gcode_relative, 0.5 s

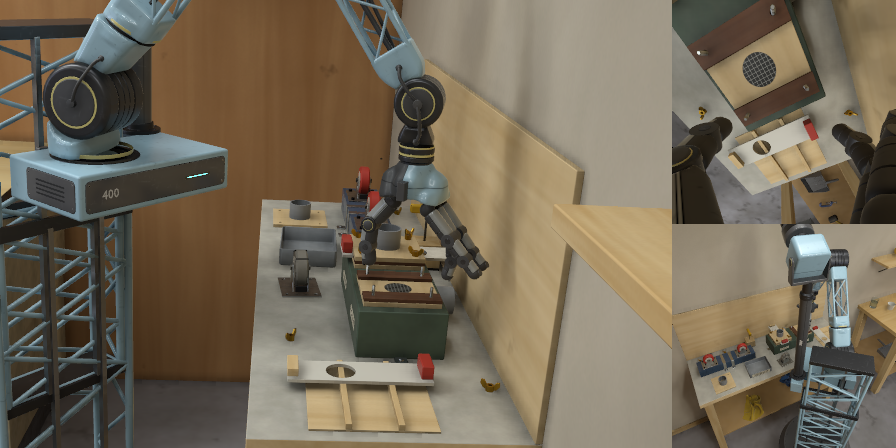R 610 235 179, 3 -1 -100, 98 20 3, 121, tips 0 -75 176, 30 120 162, 0 70 178, -30 125 157. Camera 1332 -962 672, -57 77 -30, 79 61 6

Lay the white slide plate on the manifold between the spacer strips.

G91 G1 X23.8 Y-17.2 Z-0.2 A0.3 B-2.1 C-40.6 S88.6
M100 (thumb) 0.0 10.8 0.1
M100 (middle) 0.0 -17.5 -0.2
